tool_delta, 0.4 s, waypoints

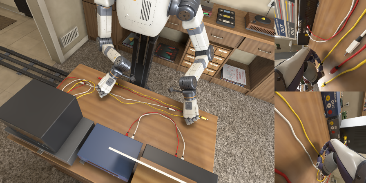R -138 751 560, -53 82 22, -27 9 -96, 1, tips 18 34 107, 19 57 108, 6 43 65, -10 42 57, -21 40 52. L 387 750 401, 57 82 -12, 33 -9 94, 1, tips 17 -34 107, 18 -56 108, 7 -44 64, -10 -41 57, -22 -41 52. Camera 1572, 8 79 61, 99 -10 0

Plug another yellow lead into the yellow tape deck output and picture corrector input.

R486509418479488479499t500507496i501494497m500502498r499501499l500501499 L464490433519487516499t501493496i501506496m500499498r500498498l500499499
